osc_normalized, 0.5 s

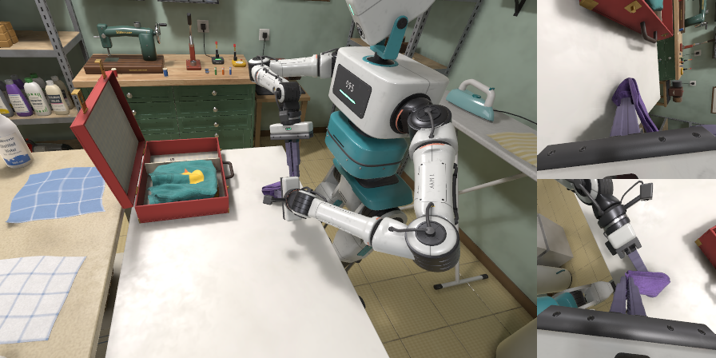R 308 60 117, -5 43 -90, 76 -57 -31, 4. L 350 44 25, -2 -82 -58, -2 -58 82, 0. Base. Camera 618 729 681, -24 -74 -63, -96 26 7

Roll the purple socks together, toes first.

[-0.029, 0.087, -0.096, -0.138, 0.002, 0.090, 1.00, 0.000, 0.000, 0.000, 0.000, 0.000, 0.000, 0.98, 0.000, 0.000, 0.000]
